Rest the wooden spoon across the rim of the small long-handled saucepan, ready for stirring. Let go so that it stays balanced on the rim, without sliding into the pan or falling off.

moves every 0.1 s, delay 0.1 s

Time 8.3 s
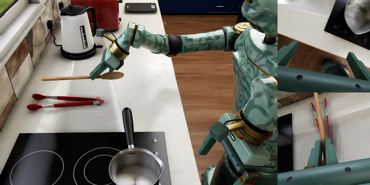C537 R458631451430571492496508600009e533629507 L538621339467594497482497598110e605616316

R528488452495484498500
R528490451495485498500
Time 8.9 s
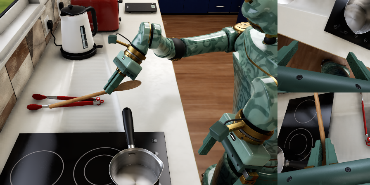C537 R475625420441571462463518591009e535627495 L538621339467594497482497598110e605616316

R529499452495485498500e506496481
R530500451495484499500e505492485
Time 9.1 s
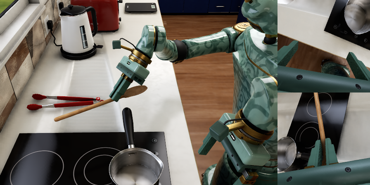C537 R481625409446570454454522586009e537627490 L538621339467594497482497598110e605616316

R530503452495484499500e504490487
R530507452496484499500e505488487
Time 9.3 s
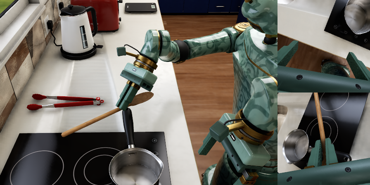C537 R487625399453569445444525579009e538625487 L538621339467594497482497598110e605616316

R530510454496485499500e507492485
R528514458495485499500e506494485
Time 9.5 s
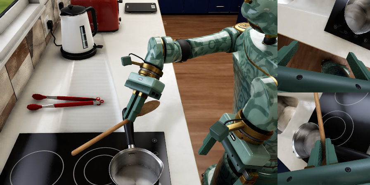C537 R493628388460568439436527572009e539623484 L538621339467594497482497598110e605616316

R526518462495486498500e508502484
R519521471497490499500e507506487
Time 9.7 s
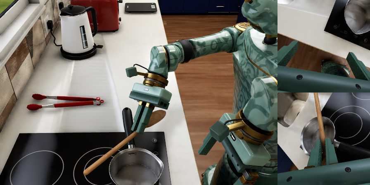C537 R499631379467566432429530564009e540621480 L538621339467594497482497598110e605616316

R513521480498495499500e505506491
R506517490499498500500e502505497
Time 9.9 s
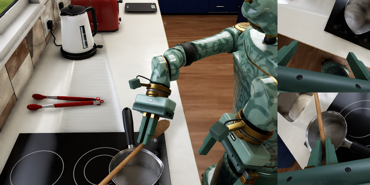C537 R502635373472565429425532559009e542622477 L538621339467594497482497598110e605616316

R503511497
R501505500
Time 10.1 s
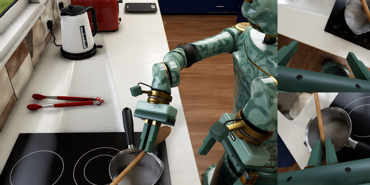C537 R503639372473565429425532558009e543623476 L538621339467594497482497598110e605616316

hold
R501500500
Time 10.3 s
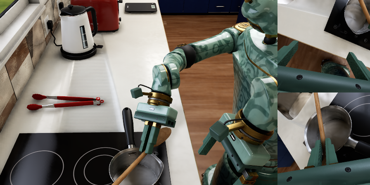C537 R503640372473565429425532558009e543624476 L538621339467594497482497598110e605616316

hold
hold
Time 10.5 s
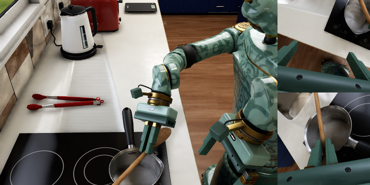C537 R503640372473565429425532558009e543624476 L538621339467594497482497598110e605616316

hold
R500502501
R500505500
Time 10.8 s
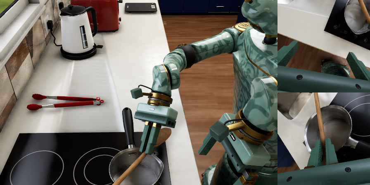C537 R503640372473565429425532558009e543624476 L538621339467594497482497598110e605616316

R500505500
R500503500500500500516
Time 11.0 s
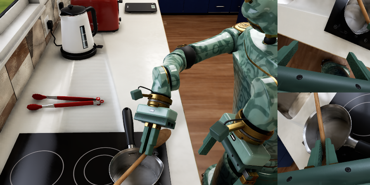C537 R503641371473565429425532558009e543625476 L538621339467594497482497598110e605616316

hold
hold
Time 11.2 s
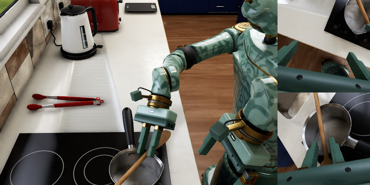C537 R503642371473565429425532558025e543626476 L538621339467594497482497598110e605616316

hold
R501498501
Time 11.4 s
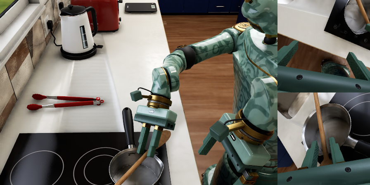C537 R503642371473565429425532558025e543626476 L538621339467594497482497598110e605616316

R502494503
R503488506
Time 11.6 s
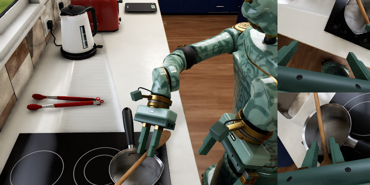C537 R503642372473565429425532558025e543626476 L538621339467594497482497598110e605616316

R504478511
R507469517500500500520
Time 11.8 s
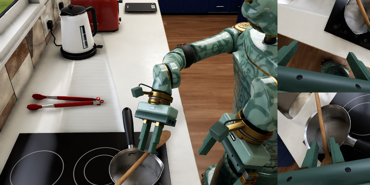C537 R504638373473565429425532558025e542625477 L538621339467594497482497598110e605616316

R510463522
R513461525500500500540
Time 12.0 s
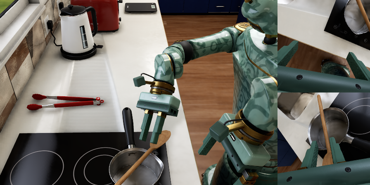C537 R506631377473565429425532558042e540622480 L538621339467594497482497598110e605616316

R514462527500500500537
R515465527500500500523
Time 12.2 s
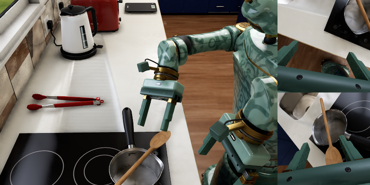C537 R508623382472564429425532558080e538619485 L538621339467594497482497598110e605616316

R512474522
R509482515
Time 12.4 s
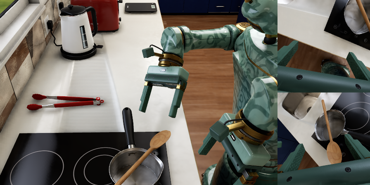C537 R511616388472564429425532558090e537615490 L538621339467594497482497598110e605616316

R505491508
hold
